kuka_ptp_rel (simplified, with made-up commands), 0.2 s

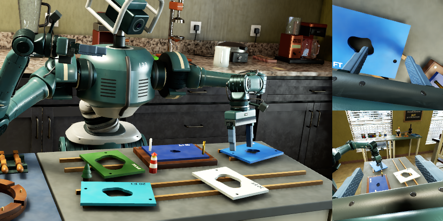R joints 51 47 -1 115 -59 71 -28, 390 -169 351, 20 98 -7, 97 -18 18, 110. L joints 80 75 -72 123 -98 93 66, 400 332 48, 19 6 -98, 33 -94 0, 79. Torso joints 265. Base. Camera 1707 -528 537, -89 39 -25, 38 92 8

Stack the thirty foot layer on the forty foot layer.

L: PTP_REL {A1 -1.48, A2 0.23, A3 -0.80, A4 0.30, A5 -1.44, A6 -1.72, A7 -0.02}
